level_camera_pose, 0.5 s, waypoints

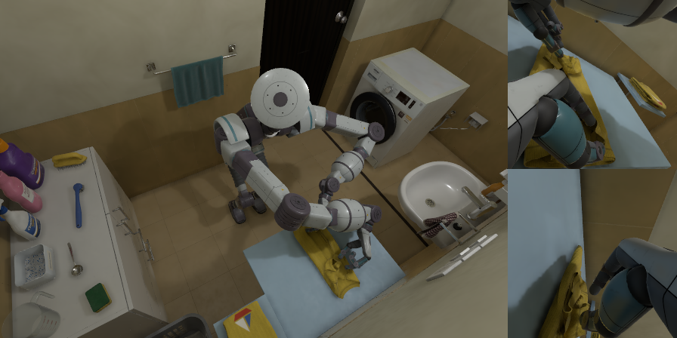R 500 1200 337, -77 49 -40, 40 -12 -91, 16, tips 21 32 153, 23 83 155, 9 54 93. L 341 1219 518, -83 35 -43, -47 -2 88, 16, tips 21 -33 153, 23 -84 155, 9 -54 93. Base. Camera 2055, 5 82 57, 100 -6 0
R625800334423549460540488409016t500500500i500500500m500500500 L585805380417535457453498588016t500500500i500500500m500500500 B500500500

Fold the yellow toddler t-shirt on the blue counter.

R624785334440572467543495410016 L596793383427557463456503590016
